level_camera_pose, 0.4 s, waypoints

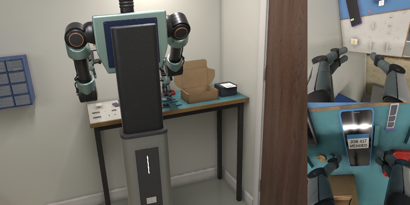R 54 608 1948, 7 100 1, -25 0 97, 82, tips 0 -50 146, 12 49 146, -12 49 146. L -410 415 1772, 6 92 39, 18 37 -91, 53, tips 0 36 145, 12 -35 146, -12 -35 146. Base. Camera 639, -2 32 95, 100 8 0
R513652737507600501475500597082t500500500i500500500m500500500 L397604693506592539518537409053t500500500i500500500m500500500 B500500500

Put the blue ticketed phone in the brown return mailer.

R514656737507600502475500597083 L397604693506592539518537409054i500499500m500499500
